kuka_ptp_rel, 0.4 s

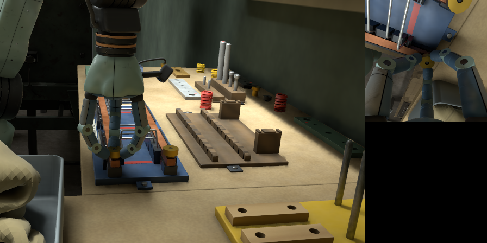R joints 67 10 94 14 71 27, 233 -409 56, 0 0 -100, -14 -99 0, 18, tips 0 -16 145, 18 5 145, -12 10 145. Torso joints 21. Base. Camera 172 -1050 304, 25 92 -30, 97 -24 7

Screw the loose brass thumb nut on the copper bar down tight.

PTP_REL {A1 0.02, A2 0.15, A3 -0.16, A4 -0.06, A5 0.07, A6 42.65}
GRIP(27.1)
SET_thumb({thumb_x 0.0, thumb_y 5.5, thumb_z -6.5})
SET_index({index_x -8.1, index_y -1.5, index_z -10.7})
SET_middle({middle_x 3.9, middle_y -3.0, middle_z -5.8})
